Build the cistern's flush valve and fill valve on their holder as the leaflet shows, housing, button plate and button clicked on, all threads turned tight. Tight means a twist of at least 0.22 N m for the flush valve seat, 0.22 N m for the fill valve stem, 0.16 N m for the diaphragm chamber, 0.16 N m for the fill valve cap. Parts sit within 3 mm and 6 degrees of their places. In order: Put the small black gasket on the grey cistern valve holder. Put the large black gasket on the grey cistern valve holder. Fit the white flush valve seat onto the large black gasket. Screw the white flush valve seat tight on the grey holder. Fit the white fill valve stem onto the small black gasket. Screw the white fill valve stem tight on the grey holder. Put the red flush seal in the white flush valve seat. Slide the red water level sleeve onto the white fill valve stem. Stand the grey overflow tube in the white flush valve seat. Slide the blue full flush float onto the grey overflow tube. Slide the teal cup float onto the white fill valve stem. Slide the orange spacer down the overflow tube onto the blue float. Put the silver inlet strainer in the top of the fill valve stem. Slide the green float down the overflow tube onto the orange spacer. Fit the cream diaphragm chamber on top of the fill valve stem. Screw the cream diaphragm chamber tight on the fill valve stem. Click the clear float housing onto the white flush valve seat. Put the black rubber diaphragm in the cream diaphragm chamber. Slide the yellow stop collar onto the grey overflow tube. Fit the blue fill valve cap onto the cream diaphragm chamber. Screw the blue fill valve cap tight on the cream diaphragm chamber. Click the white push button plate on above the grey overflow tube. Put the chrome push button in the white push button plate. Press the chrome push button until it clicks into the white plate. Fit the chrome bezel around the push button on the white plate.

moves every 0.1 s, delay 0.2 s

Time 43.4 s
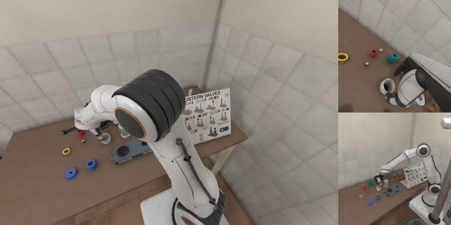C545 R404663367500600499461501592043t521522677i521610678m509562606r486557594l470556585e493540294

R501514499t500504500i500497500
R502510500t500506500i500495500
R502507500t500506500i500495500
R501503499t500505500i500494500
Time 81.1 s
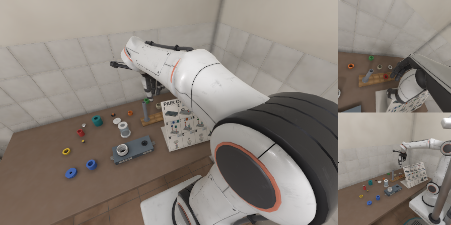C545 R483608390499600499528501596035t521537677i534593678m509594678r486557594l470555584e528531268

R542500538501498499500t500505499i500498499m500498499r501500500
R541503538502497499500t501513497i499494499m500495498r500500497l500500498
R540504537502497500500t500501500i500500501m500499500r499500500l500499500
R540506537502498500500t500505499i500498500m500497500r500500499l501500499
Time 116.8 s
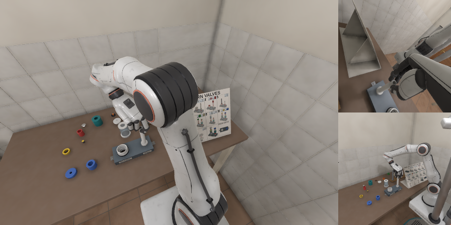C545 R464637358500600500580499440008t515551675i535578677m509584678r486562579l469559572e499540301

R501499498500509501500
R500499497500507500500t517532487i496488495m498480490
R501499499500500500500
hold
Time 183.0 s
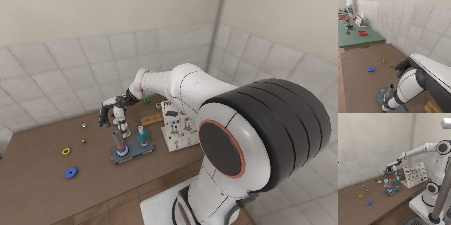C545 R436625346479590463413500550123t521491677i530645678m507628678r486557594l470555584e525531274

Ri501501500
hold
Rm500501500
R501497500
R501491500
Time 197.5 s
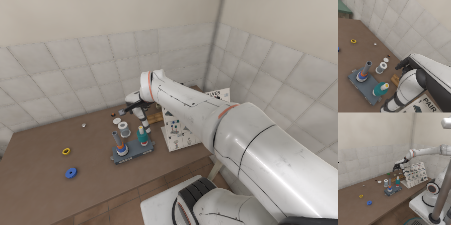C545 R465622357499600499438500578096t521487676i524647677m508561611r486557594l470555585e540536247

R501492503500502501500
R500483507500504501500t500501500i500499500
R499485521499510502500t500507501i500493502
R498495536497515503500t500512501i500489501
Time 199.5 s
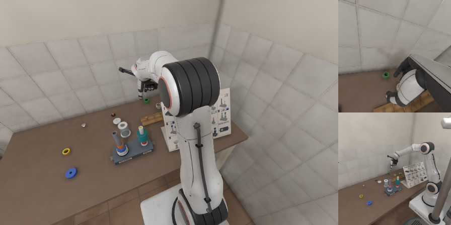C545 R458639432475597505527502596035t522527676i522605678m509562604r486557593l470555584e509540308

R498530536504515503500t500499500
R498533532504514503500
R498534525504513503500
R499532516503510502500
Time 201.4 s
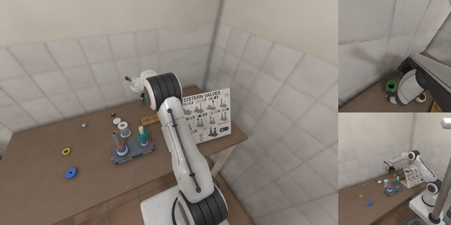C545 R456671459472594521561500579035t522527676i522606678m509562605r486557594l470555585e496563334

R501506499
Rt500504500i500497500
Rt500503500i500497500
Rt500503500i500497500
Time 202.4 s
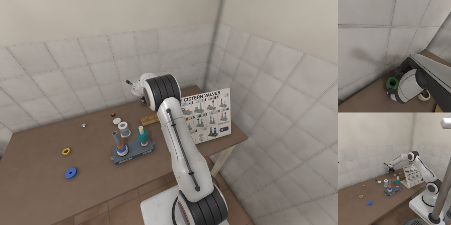C545 R456676459472594521561500579023t521537677i522599678m509562605r486557594l470555585e496565336

Rt501507499i501493499m500500495r500500496l501500496
Rt501509498i501491498
Rm500500495r500500496l501501496
Rt500509498i500491498m500500496r500500496l501501496
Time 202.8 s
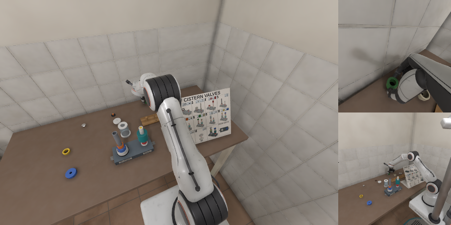C545 R456676459472594521561500579021t521538676i522598678m509562602r486557591l470555582e496565336

Rm500500496r500500496
R500493499m500500496r499501496l500501497
R500478499500499501500m500500496r499501496l500501497
R500461495500496501500m500500496r500501496l500501497
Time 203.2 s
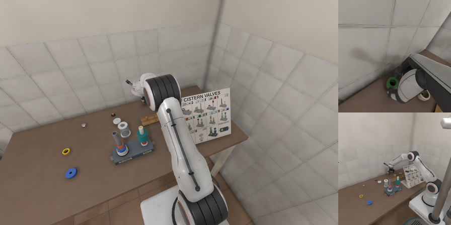C545 R456676459472594521561500579020t521538676i521597677m509562596r486557586l470556578e496565335

R500448487500492500500t501509498m500500496r500501496l500501497
R498444476500488499500
R495446466499484500500m500501497r499502498l500501498
R494453458499482500500
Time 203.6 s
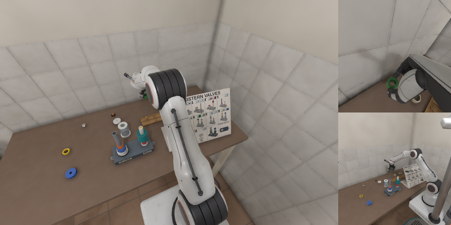C545 R455659455470594519554500584020t521538676i521597677m509562591r486558581l469558574e499557329

R493458451499480500500
R493465448499480500500m500501500r500502499
R493470449499480501500
R493475450498480501500
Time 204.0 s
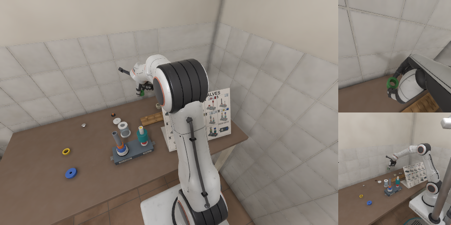C545 R452639436467594511530499595021t521538676i521597677m509563589r486560580l469559572e507543312

R492478451498481500500
R492481451498482500500
R492482449498481500500
R491483447498480501500
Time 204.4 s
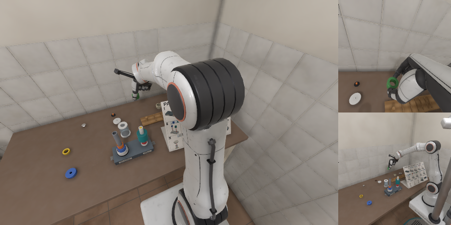C545 R448629414466594502503499600021t521538676i521597677m509564589r486561579l469559572e515535295

R490483443498478501500
R490485439498477501500
R489486438498476500500
R489489437498475500500
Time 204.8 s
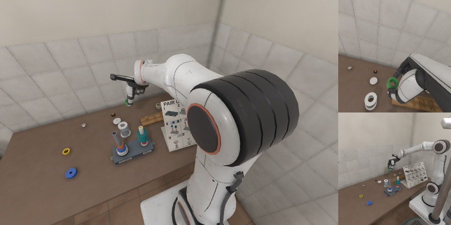C545 R445622391467594492473499596021t521538676i521597677m509564589r486561579l469559572e522531280

R488491437497475501500
R488494438497475501500
R490498444498476500500
R492505454498479500500
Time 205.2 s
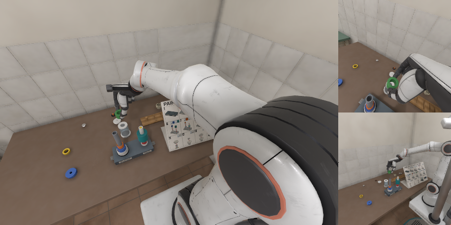C545 R440618363472594481441499581021t521538676i521597677m509564589r486561579l469559572e529531266

R495513471497484501500
R497516486497490501500
hold
R501503499
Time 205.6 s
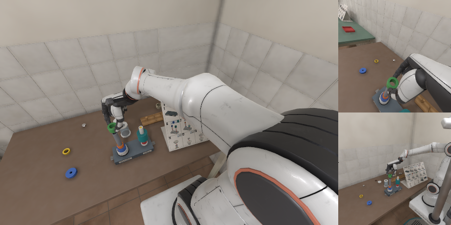C545 R437621346479594474422499562021t521538676i521597677m509564589r486561579l469559572e532532262

hold
hold
hold
hold
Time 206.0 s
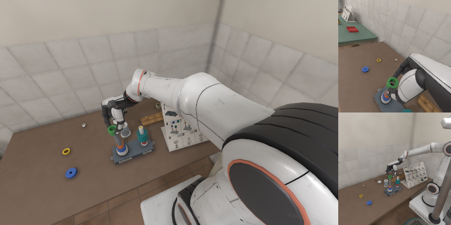C545 R437623345479594472420500561021t521538676i521597677m509564589r486561579l469559572e531532264

R501500500
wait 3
R500500501
R500503501
R501505501
R501505500
R501505500
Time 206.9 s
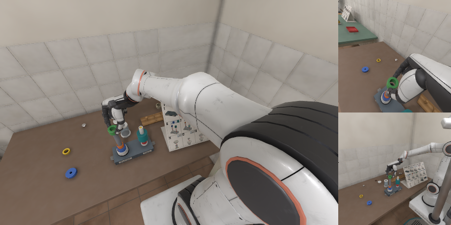C545 R437623346479594472420500561021t521538676i521597677m509564589r486561579l469559572e530532265

R501505500t500508499i502491499
R501506500
R501506500
R501505499
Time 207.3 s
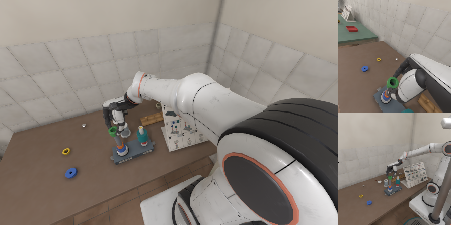C545 R437626346479594472420500561021t521538676i521598678m509564589r486561579l469559572e530531265

R501503499
R500501500
hold
hold
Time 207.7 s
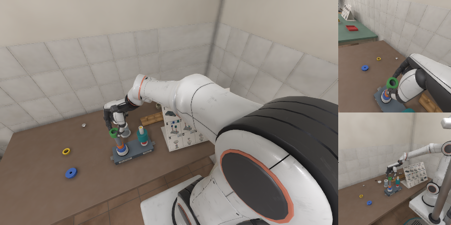C545 R437628346479594472420500561021t520538677i522597678m509564589r486561579l469559572e529531266

R501502500
R501514500
R501527500
R501534500
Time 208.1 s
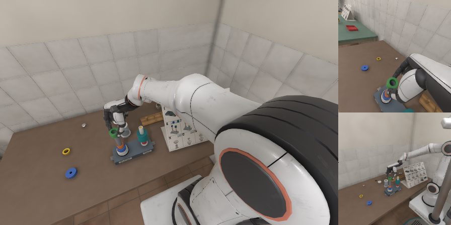C545 R437629346479594472420500561021t520538677i522597678m509564589r486561579l469559572e529531267

R501533499
R501528499t501509498
R500522500
R501517500
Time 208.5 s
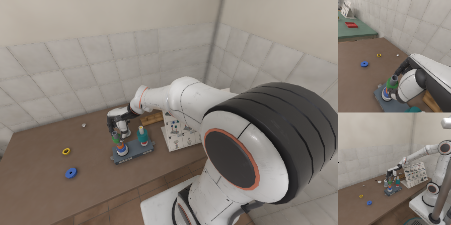C545 R437642346479593471420500560021t520538677i522597678m509564589r486561579l469559572e526531272

R501512499500500500500t501507499i500494499
R501505499500499500500t500502500i500498500
Rt500499500i500501500
Rt500499500
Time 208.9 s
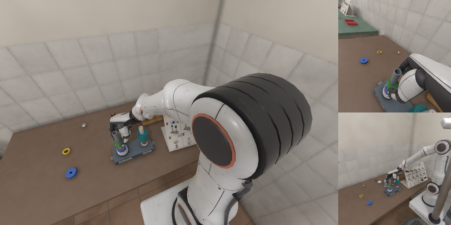C545 R437650346479593471420500560021t520538677i522597678m509564589r486561579l469559572e523531277

Rt500498500i500501500
Rt500498500i500502500
Rt500493500i500506500m500499502r500499502l500499502
Rt501492500i500507500m500499508
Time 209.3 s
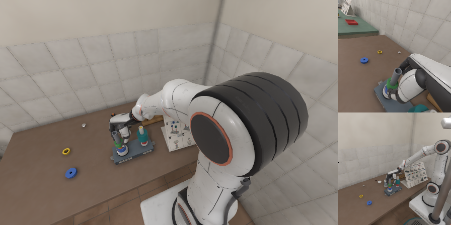C545 R437650346479593471420500560024t520536677i522599678m509564589r486561579l469559572e523531277

Ri500504500m500497511r500497508l501498507
Rm500498510r500498505l501498505
R501492500m500500507r500496506l502497505
R501476500m500501505r500498505l501498504
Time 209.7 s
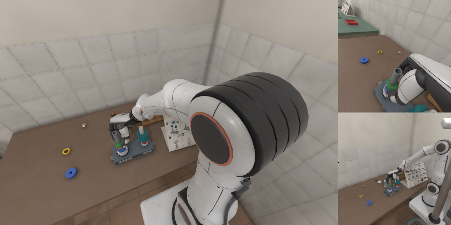C545 R437650346479593471420500560034t521528677i522606678m509562597r486559583l469557575e523531277

R501460503
R503449507501500500500r500500503l500500502
R509456519502499498500t501503500i500498500r500501503l500501503
R518476539504499497500t500507499i500494499m500500498r500501500l500501501
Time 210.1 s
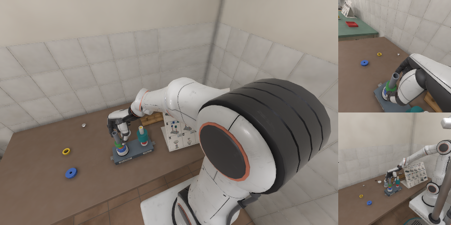C545 R437641346479593472420500560035t521527677i522606678m509562605r486556591l470554582e526531272

R525496555504500496500t500502500i500498500m499500500r500501501l500501501
R528506559504500496500t500499500r500500501
R527509558504500496500
R527510558505500496500m500500501l501500501
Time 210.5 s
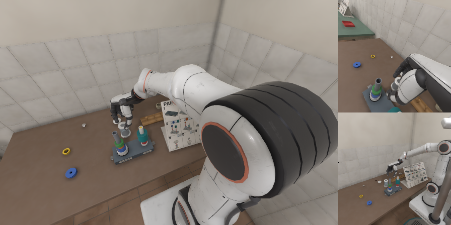C545 R443629361482596477420500560028t521532676i522602678m509562604r486557592l469555584e525531275

R528512559506500497500
R527514557506501497500
R527516556506501496500
R526517555506500496500
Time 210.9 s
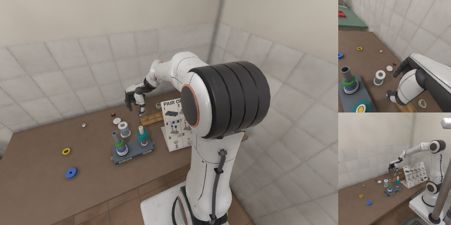C545 R455634387487598482419500559031t522530677i522603678m509562605r486557594l470556585e520533292

R526518555506500497500
R526520555506501497500
R525523553506501497500
R525527553506501496500
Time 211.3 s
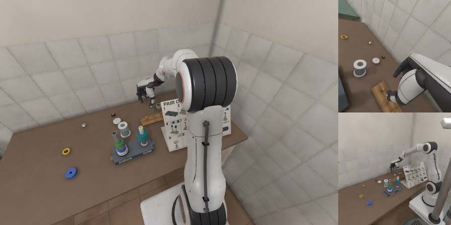C545 R466641412492599489419500559032t522530677i522604678m509562605r486557594l470556585e519540310

R523531548506501496500
R519533539506500497500
R513533527505500498500
R507531514504501499500
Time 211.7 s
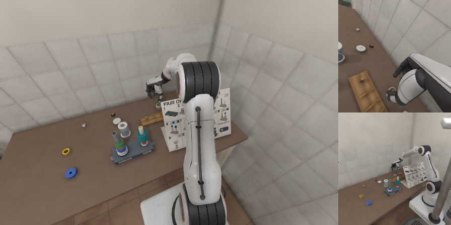C545 R476653435497600495420501560032t522530677i522604678m509562605r486557594l470556585e519551327

R502523504
R500511499
hold
hold
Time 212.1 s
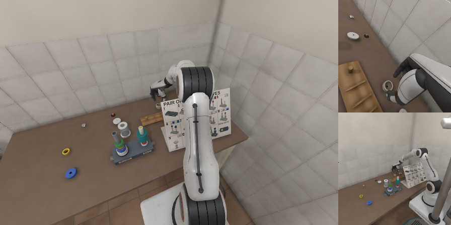C545 R480666443499600498420500560032t522530677i522604678m509562605r486557594l470556585e520558335

hold
hold
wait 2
R500499499
hold
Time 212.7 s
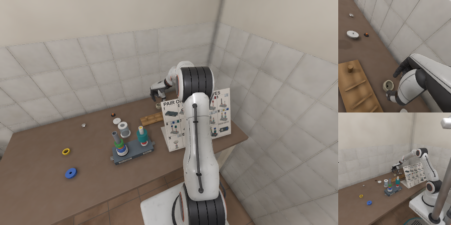C545 R480666443499600499420499560032t522530677i522604678m509562605r486557594l470556585e519557335

hold
R500507499
R500515498501500499500
R500517498
R500513499t500503500i500497500
R501510499t500505500i500495500
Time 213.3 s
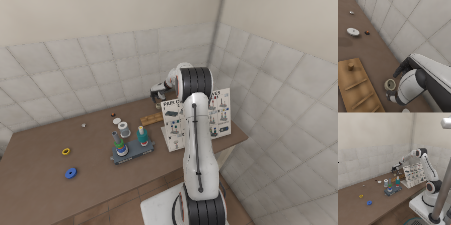C545 R480671442500600500420500560032t522530677i522604678m509562605r486557594l470556585e519558336

R500507499t500505500i500494500
R500503499t499504500i499494500
R500500499t500504500i499494500
Rt500504500i500494500
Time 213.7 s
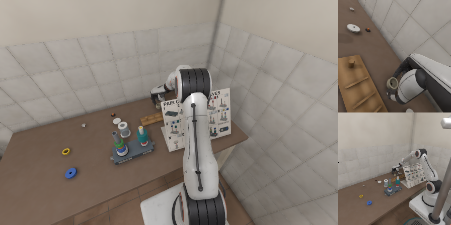C545 R480675442500600500420500560024t522535677i522599678m509562605r486557594l470556585e519560337

Rt500501500i500496499
Rt501507498i501491497m500500497r500501498l500500498
Rt501513497i502486496m500499495r500500496l500500496
R500496499t501516496i501486496m500500495r500500496l501500496
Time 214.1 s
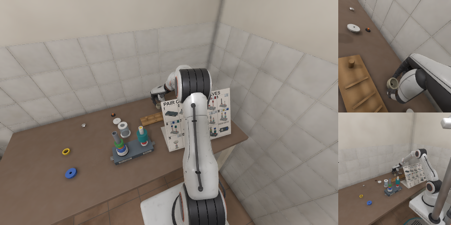C545 R480675442500600500420500560022t521535677i522595678m509562605r486557594l470556585e519560338

R500482498500499500500i501486497m500500495r500500496l501501496
R500465495500496500500m500500495r500500496l501501496
R498452484500488500500m500500496r500500496
R495448470500480500500i502485496m500500496r499501496l500501497
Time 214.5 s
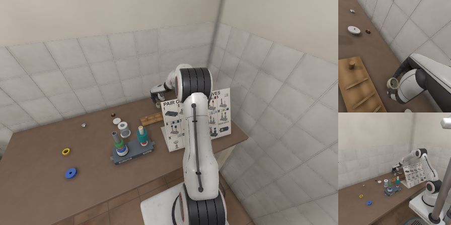C545 R480671442500600500419499559020t521537676i521594678m509562599r486557588l470556579e519559336

R492451458499475500500m500500496r499501496l500501497
R491455450498472500500m500500496r500501496l500501497
R490461445498471499500m500501497r500501497l500501497
R489465444498471500500
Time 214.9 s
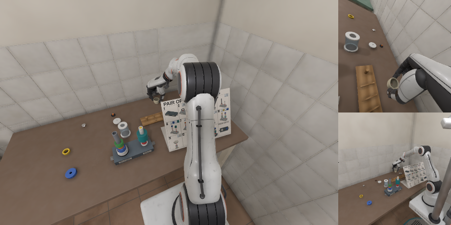C545 R477650428499600502405499532020t521537676i521594678m509562593r486558583l470558575e520550327

R489469442497470500500m500502498r499502498l500501498
R489471439497469499500
R489474438497469499500
R489476438496469499500r500502499
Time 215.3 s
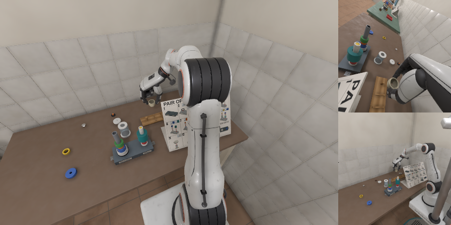C545 R473635404499600503401500489020t521537676i521594678m509563590r486559580l469559572e520542315

R488478437496468499500
R488481437497467499500
R489486440497467499500
R491492446496470499500
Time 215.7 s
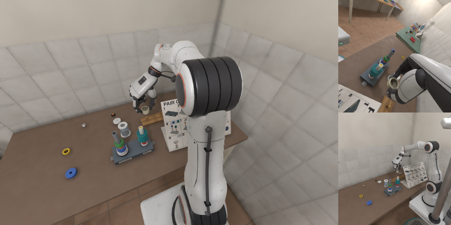C545 R468625378499600504416501445021t521537676i521594678m509564589r486561579l469559572e518537303

R494505464496478499500
R497514481497486499500
R499513492497492500500
hold
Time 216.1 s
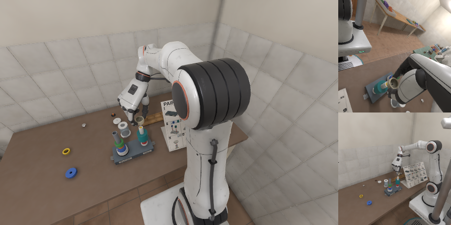C545 R465625359499600503443502418021t521537676i521594678m509564589r486561579l469559572e517534295

hold
hold
hold
hold
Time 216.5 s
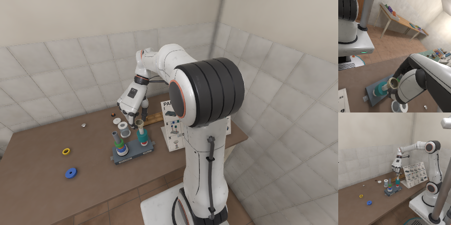C545 R464627357499600500447500415021t521537676i521594678m509564589r486561579l469559572e516535296

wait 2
R502501499
R502503499
R502504500
R502505499
R502505499
